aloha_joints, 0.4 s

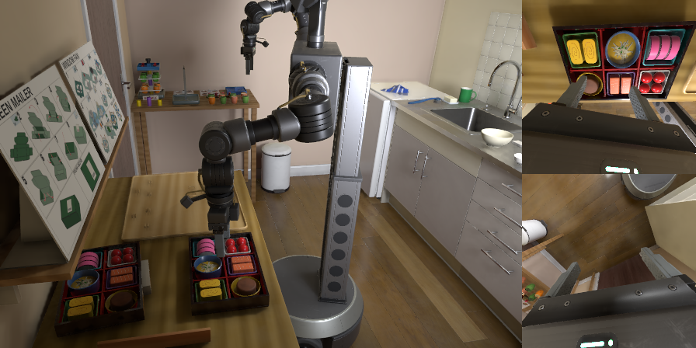R joints -8 127 12 122 -69 31 135, 364 -483 348, 0 0 -100, 0 100 0, 110. L joints 70 97 -82 87 -81 2 -97, 265 714 132, -4 0 -100, 4 -100 -1, 76. Torso joints 818. Base. Camera 78 1567 753, 9 -90 -43, -99 -11 2
[1.229, 1.691, -1.432, 1.519, -1.412, 0.040, -1.698, 0.69, -0.148, 2.213, 0.205, 2.136, -1.211, 0.535, 2.353, 1.00, 0.818, 0.000, 0.000, 0.000]

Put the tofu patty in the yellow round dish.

[0.889, 1.655, -1.000, 1.578, -1.462, 0.051, -1.589, 1.00, -0.151, 2.211, 0.204, 2.139, -1.207, 0.529, 2.356, 1.00, 0.820, 0.000, 0.000, 0.000]
